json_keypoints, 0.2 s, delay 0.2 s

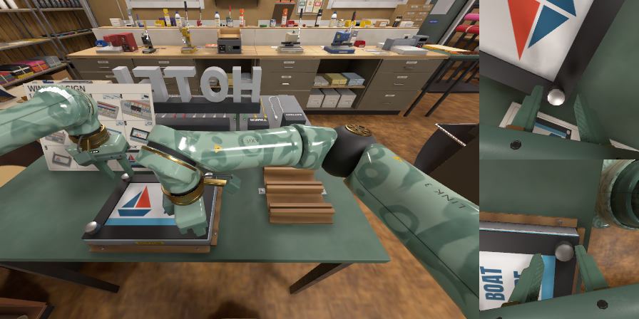R 350 96 88, 0 0 -100, -95 -30 0, 42. L 494 357 90, 0 0 -100, -21 98 0, 42. Base. Head 0 44. Camera 180 0 451, 72 0 -69, 0 -100 0
{"right": {"points": [349.4, 96.3, 207.7, 379.2, 105.2, 87.7, 320.1, 86.8, 87.6]}, "left": {"points": [493.9, 356.3, 209.7, 487.0, 386.8, 89.7, 500.3, 326.2, 89.6]}, "base": [0.0, 0.0, 0.000], "head": [0.001, 0.768]}

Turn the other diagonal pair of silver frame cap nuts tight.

{"right": {"points": [377.5, 96.4, 220.4, 387.4, 125.6, 100.3, 368.1, 66.8, 100.4]}, "left": {"points": [462.0, 355.7, 220.9, 433.3, 367.8, 100.9, 490.5, 343.8, 100.9]}, "base": [0.1, -0.1, 0.000]}
